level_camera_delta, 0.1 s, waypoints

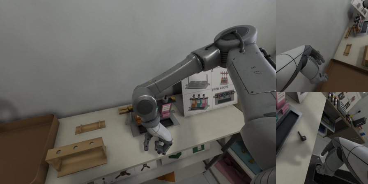R 64 492 239, -29 93 -23, 96 27 -12, 23, tips 14 23 134, 16 79 135, 7 47 80, -11 43 71. L -534 253 271, 0 100 0, -31 0 -95, 40, tips 14 -23 134, 26 -79 135, 7 -79 135, -11 -43 71. Base. Head -16 39. Camera 580, 0 63 78, 100 0 0

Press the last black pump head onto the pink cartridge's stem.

R517502526496459483499t500500500i501500500m500500499r500500499 L500500500500500500502t499501500i500500501m500501500r500500499 B500501500 E503502
